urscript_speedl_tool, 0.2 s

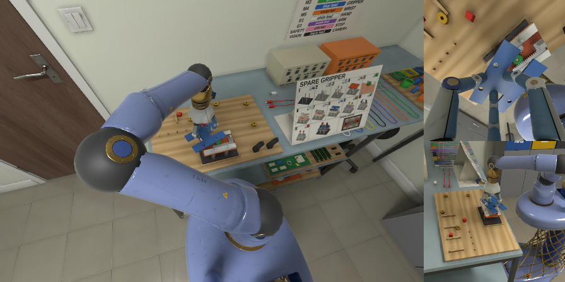R -37 568 416, 0 100 0, 55 0 -83, 34, tips 0 -23 145, 23 12 147, -24 12 146. Base. Head -15 57. Camera 729, 0 84 54, 100 0 0

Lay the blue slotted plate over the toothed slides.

speedl(in_tool([0.161, 0.055, 0.064, 0.01, 0.00, 0.94]), a=5)
rq_move(219)
set_thumb([0.000, 0.008, -0.005])
set_index([-0.010, -0.005, -0.010])
set_middle([0.013, -0.007, -0.012])
set_base([0.000, 0.000, 0.00])
set_head([0.00, 0.00])
